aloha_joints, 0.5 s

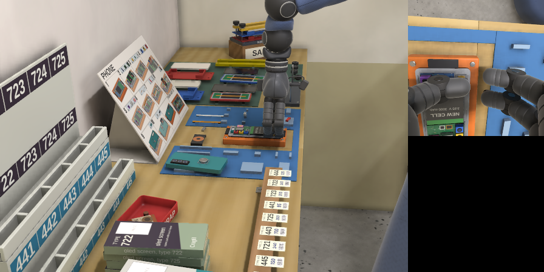R joints 118 50 -125 110 -68 19 24, 700 -320 32, -8 12 -99, -55 82 14, 13, tips 0 -19 158, 15 17 160, -15 17 160. Torso joints 550. Camera -144 774 657, 65 -64 -41, -71 -70 -4
[2.059, 0.865, -2.190, 1.922, -1.188, 0.332, 0.420, 0.09, 0.000, -0.019, 0.158, 0.015, 0.017, 0.160, -0.015, 0.017, 0.160, 0.550]

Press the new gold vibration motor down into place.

[2.059, 0.870, -2.190, 1.925, -1.190, 0.331, 0.419, 0.09, 0.000, -0.019, 0.159, 0.015, 0.017, 0.160, -0.015, 0.018, 0.160, 0.550]
